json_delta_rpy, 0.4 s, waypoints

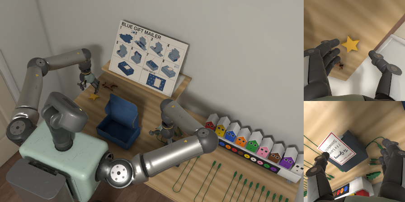R 471 -286 907, 1 1 -100, 71 71 1, 122, tips 0 -70 145, 23 69 147, 0 69 147, -23 68 147. L 661 308 880, 0 0 -100, -29 96 0, 67, tips 0 43 145, 23 -41 147, 0 -41 147, -23 -42 147. Base. Camera -382 -519 2243, 62 23 -75, 39 -92 3

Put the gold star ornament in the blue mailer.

{"right": {"position": {"x": -1.0, "y": 0.2, "z": 0.6}, "rotation": {"roll": -0.1, "pitch": 0.0, "yaw": 0.0}, "thumb": {"thumb_x": 0.0, "thumb_y": -0.1, "thumb_z": -0.1}, "index": {"index_x": 0.0, "index_y": -0.3, "index_z": 0.1}, "middle": {"middle_x": 0.0, "middle_y": -0.9, "middle_z": 0.0}, "ring": {"ring_x": 0.0, "ring_y": -0.4, "ring_z": 0.3}}, "left": {"position": {"x": -0.9, "y": 0.1, "z": 0.5}, "grip": 0.54, "thumb": {"thumb_x": 0.0, "thumb_y": 0.0, "thumb_z": -0.1}, "index": {"index_x": 0.0, "index_y": -0.7, "index_z": 0.0}, "middle": {"middle_x": 0.0, "middle_y": -0.7, "middle_z": 0.0}, "ring": {"ring_x": 0.0, "ring_y": -0.3, "ring_z": -0.5}}, "base": {"forward": 35.3, "left": -25.5, "turn_left": 1.7}}
